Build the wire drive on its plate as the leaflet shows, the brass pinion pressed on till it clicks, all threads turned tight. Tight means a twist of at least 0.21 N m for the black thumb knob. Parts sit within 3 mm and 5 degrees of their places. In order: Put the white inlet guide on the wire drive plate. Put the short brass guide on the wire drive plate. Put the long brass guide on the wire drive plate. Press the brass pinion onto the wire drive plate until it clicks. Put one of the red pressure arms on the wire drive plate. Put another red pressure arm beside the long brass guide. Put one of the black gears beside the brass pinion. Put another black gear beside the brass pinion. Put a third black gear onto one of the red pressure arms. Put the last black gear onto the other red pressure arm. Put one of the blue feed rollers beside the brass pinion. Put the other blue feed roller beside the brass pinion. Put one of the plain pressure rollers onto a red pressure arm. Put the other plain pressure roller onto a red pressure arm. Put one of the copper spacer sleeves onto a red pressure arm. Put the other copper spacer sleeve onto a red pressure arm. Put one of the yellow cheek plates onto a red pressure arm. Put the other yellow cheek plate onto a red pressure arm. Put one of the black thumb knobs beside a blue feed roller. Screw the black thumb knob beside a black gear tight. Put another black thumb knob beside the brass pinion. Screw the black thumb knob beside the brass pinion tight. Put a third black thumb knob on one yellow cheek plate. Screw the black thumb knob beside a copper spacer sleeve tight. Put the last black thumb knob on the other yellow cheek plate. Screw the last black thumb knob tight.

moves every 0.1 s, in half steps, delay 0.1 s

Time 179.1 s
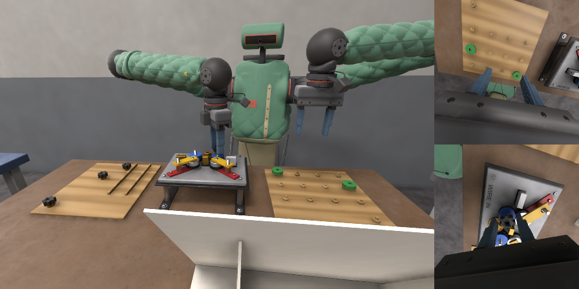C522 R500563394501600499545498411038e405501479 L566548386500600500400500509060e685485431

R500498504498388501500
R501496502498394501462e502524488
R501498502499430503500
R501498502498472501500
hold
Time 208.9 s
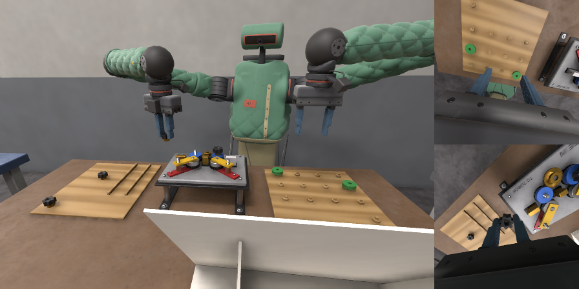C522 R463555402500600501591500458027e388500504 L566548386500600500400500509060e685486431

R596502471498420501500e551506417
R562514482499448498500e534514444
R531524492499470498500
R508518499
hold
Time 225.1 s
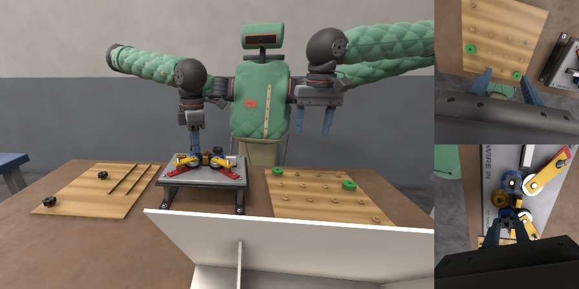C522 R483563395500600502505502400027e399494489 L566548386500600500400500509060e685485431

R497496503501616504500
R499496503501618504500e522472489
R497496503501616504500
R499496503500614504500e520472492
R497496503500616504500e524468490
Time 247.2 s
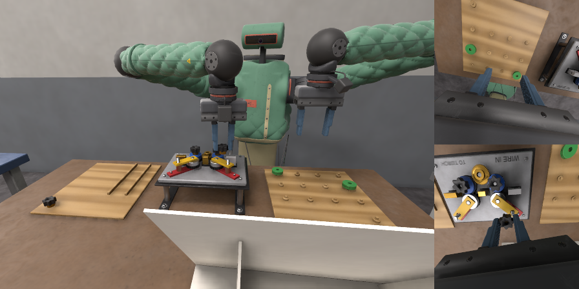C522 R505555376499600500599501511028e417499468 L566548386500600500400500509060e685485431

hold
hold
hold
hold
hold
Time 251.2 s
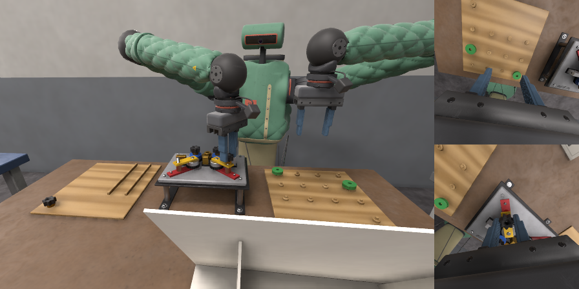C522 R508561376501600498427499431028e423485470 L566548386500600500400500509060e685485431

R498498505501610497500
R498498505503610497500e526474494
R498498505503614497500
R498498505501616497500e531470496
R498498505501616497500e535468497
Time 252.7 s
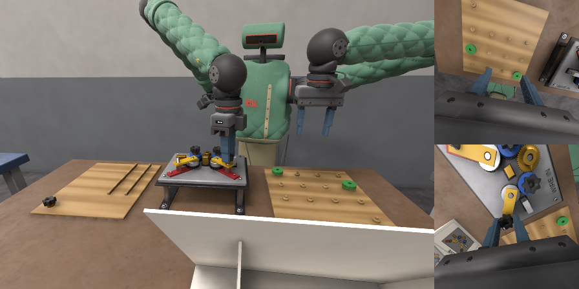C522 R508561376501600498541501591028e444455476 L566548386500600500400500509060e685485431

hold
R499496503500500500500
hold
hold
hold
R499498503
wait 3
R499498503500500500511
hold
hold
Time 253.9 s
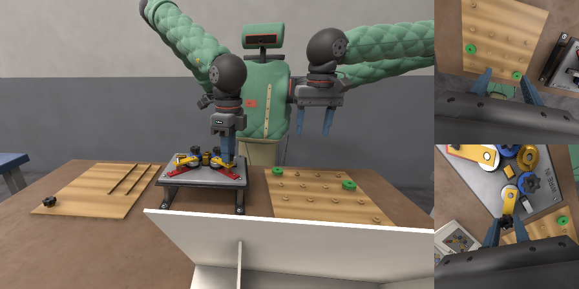C522 R508561376501600498542501591028e445455476 L566548386500600500400500509060e685485431

hold
R499496503500498500500
R497496503500466500500
R496498506499424503500e470546478
R495500504499398503500e463554478
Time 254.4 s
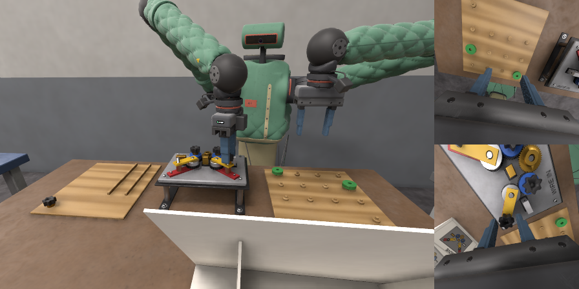C522 R508561376501600498525501597039e441458475 L567548386500600500400500509060e685485431

R497498503499388503500
R499498503500386500500e464562475
R499498503500388500500
R499496503499388503500e474556478
R500498504499388503500e479554478
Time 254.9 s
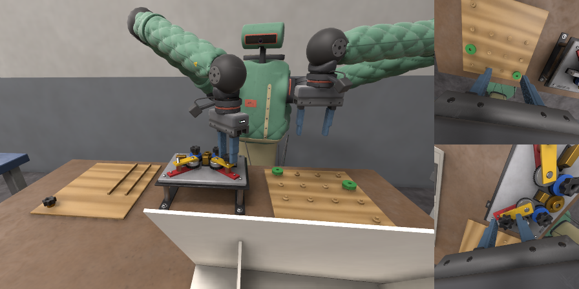C522 R507561376501600499436502577039e432469473 L566548386500600500400500509060e685485431

R501496504498386501500e481552479
R499498503498386501500
R499498503499386503500e485552478
R496500501499388503500e490546480
R499498503499388503500
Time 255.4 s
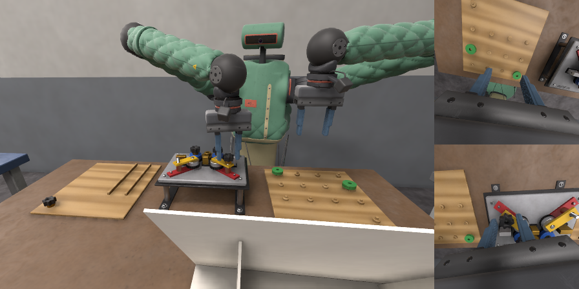C522 R507561376501600498402501481039e425480471 L566548386500600500400500509060e685485431

R499498503499386503500e491548482
R499496503499388503500e495540483
R499496503499386503500e495540483
R499498503500386500500e495542483
R499498503501386502500
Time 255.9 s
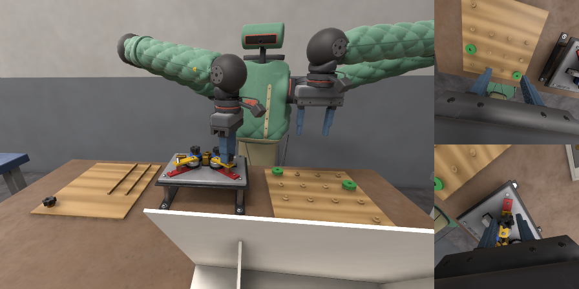C522 R507561376501600498478498403039e420491469 L566548386500600500400500509060e685485431

R499498503499384503500e498540484
R499498503498384501500
R499496503498390501500e499534486
R499498503498390501500
R499496503498416501462e502524488
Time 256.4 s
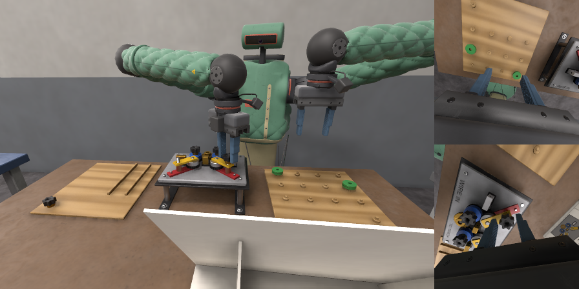C522 R507561376501600499574498433039e418499467 L566548386500600500400500509060e685485431

R497500503498458501500
hold
R497496503500500500500
R497496503500526500500
R497496503500568500500e510494494
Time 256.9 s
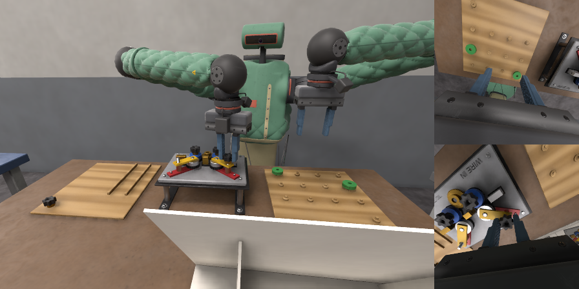C522 R508562376501600498589498455027e418499467 L567548386500600500400500509060e685485431

R497496503502598499500
R497496503501614497500e515482494
R497496503501616497500
R497496503501618497500e516476498
R497496503501618497500
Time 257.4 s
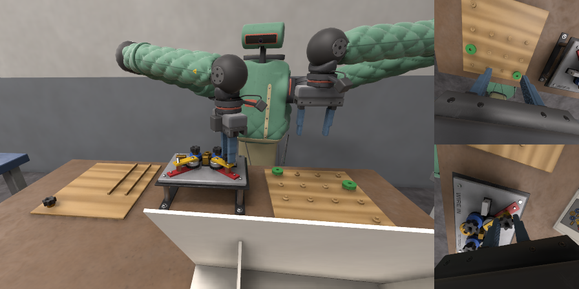C522 R508562376500600499528498404027e419494468 L566548386500600500400500509060e685485431

R497496503501618497500e516478498
R498496505501616497500
R498496505501616497500e520476496
R498496505501616497500
R498496505502616499500e524474495
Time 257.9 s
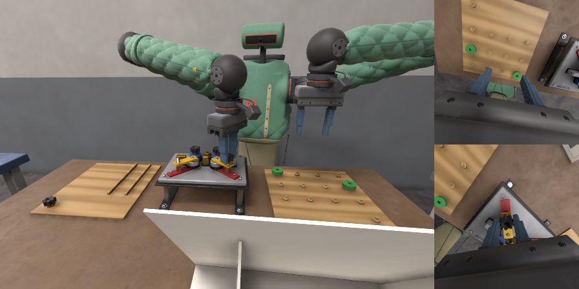C522 R508562375501600498429500429027e422486470 L566548386500600500400500509060e685485431

R498496505501618497500e526470496
R498496505501616497500
R498496505503616497500e528472495
R498496505502618495500
R498496505500618496500e533468496
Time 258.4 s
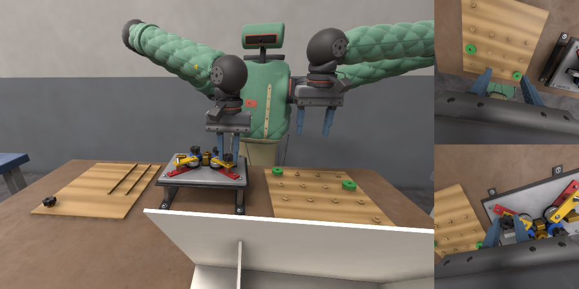C522 R507562375500600498407501538027e429473472 L566548386500600500400500509060e685485431

R498496505500618496500
R498496505500620496500e538468498
R498496505500622496500e544464498
R500496504500622496500e549462498
R498496505501624497500
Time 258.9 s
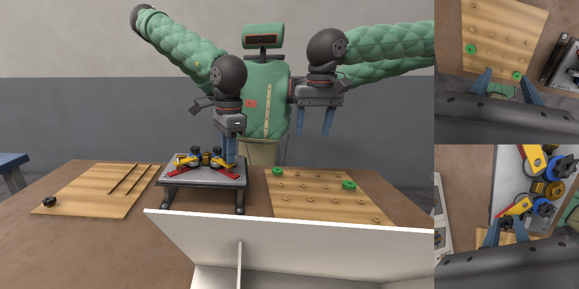C522 R507562376501600499480501598027e437463474 L566548386500600500400500509060e685485431

R498496505501622497500e556462495
R498496505499590498500
R498496505500542500500
hold
hold
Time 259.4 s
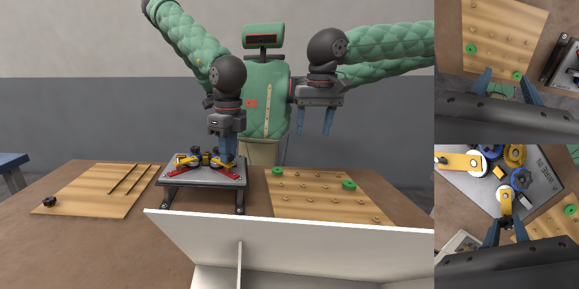C522 R508562376501600498561501579027e447453476 L567548386500600500400500509060e685485431

R498496505500502500511
hold
hold
hold
R499496503500488500500
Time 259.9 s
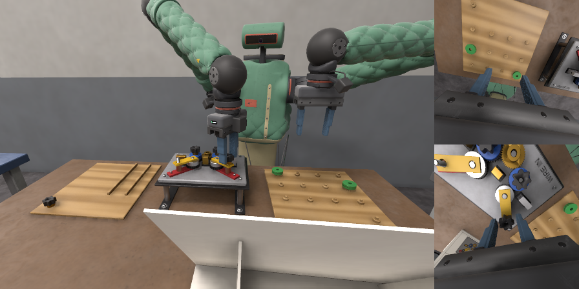C522 R507562376501600498562501579038e447452477 L566548386500600500400500509060e685485431

R498496501500446500500
R498498501499404503500e460556475
R496500501499386503500e460560475
R499498503499380503500e461562477
R500496504498382501500e463562476
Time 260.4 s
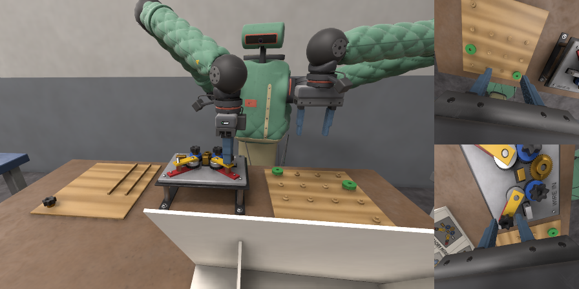C522 R507562376501600498506502600038e439460475 L566548386500600500400500509060e685485431

R500496504498382501500
R499498503499384503500e473560476
R499500503501386502500
R501496502501386502500e480554478
R497498503499386503500e483550479
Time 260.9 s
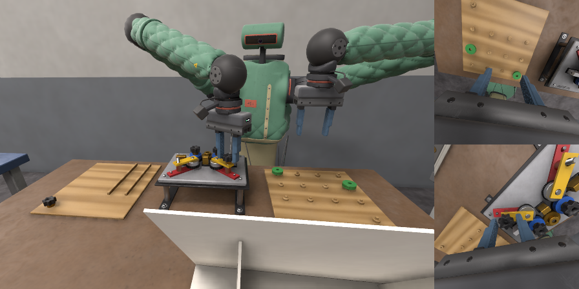C522 R508561376501600498414502552038e429473472 L566548386500600500400500509060e685485431

R499498503498386501500e486546482
R499498503498388501500
R499498503499388503500e490548480
R499498503499388503500
R499496503499388503500e493542483
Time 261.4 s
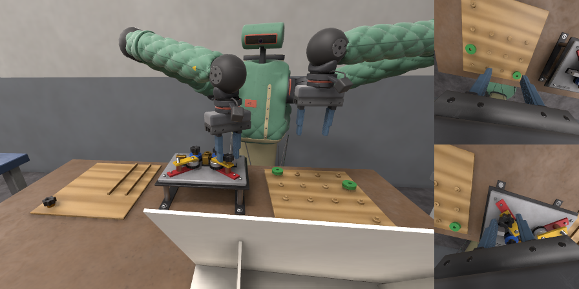C522 R507562376501600498419500441038e422486470 L566548386500600500400500509060e685485431

R499498503499384503500e494538485
R499496503498386501500
R499498503499386503500e495542483
R499498503499386503500e498538484
R499498503499388503500e499536486
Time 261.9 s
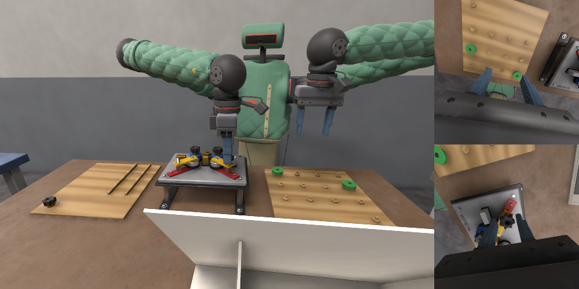C522 R507562376501600498512498401038e419494468 L566548386500600500400500509060e685485431

R497498503499386503500e499538486
R499496503498386501500e500536485
R499496503500402500462
R499498503500448500500
hold
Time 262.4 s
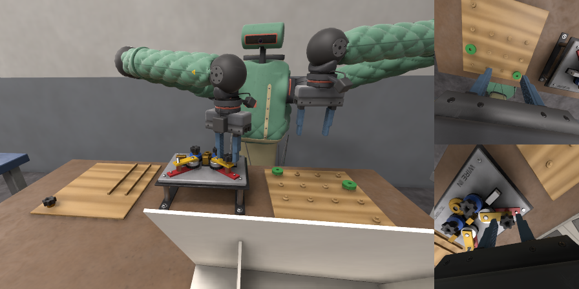C522 R508561376501600499588498453028e418500467 L566548386500600500400500509060e685485431

hold
R497498503500518500500
R497500503500560500500e512490493
R497500503500594500500
R497500503502608499500e514482497
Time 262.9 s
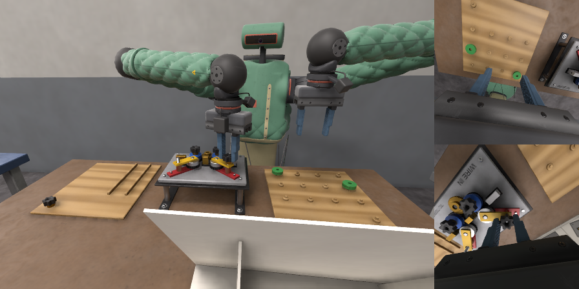C522 R508561376501600498573498432028e418497467 L566548386500600500400500509060e685485431

R497500503501612497500
R497500503501614497500e514482497
R497500503501614497500
R497500503501616497500e517478495
R496500506501618497500
